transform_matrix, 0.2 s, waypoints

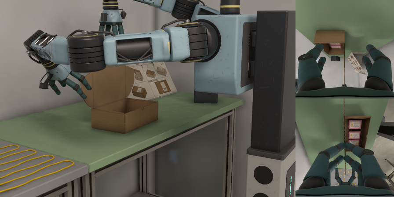R 544 -31 300, 0 -1 -100, -100 0 0, 0, tips 19 -5 132, 19 8 132, -19 5 131, -19 -10 131. L 541 197 162, 1 -66 -75, 100 1 1, 101, tips 18 59 131, 19 -58 132, -19 -58 131, -19 58 131. Base. Camera -431 1225 417, 53 -82 -20, -84 -54 0
right matrix: 0.005 -1.000 -0.004 0.544 -1.000 -0.005 -0.011 -0.031 0.011 0.005 -1.000 0.300; gripper: 0.000; thumb: 0.019 -0.005 0.132; index: 0.019 0.008 0.132; middle: -0.019 0.005 0.131; ring: -0.019 -0.010 0.131
left matrix: -0.002 1.000 0.012 0.541 0.749 0.009 -0.662 0.197 -0.662 0.008 -0.749 0.162; gripper: 0.101; thumb: 0.018 0.059 0.131; index: 0.019 -0.058 0.132; middle: -0.019 -0.058 0.131; ring: -0.019 0.058 0.131
base: 0.000 0.000 0.000

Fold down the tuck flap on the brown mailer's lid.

right matrix: 0.010 -1.000 -0.005 0.544 -1.000 -0.010 -0.012 -0.031 0.012 0.005 -1.000 0.303; thumb: 0.019 -0.004 0.131; index: 0.019 0.004 0.131; middle: -0.019 0.004 0.131; ring: -0.019 -0.005 0.131
left matrix: -0.002 1.000 0.012 0.542 0.750 0.009 -0.662 0.197 -0.662 0.008 -0.750 0.162
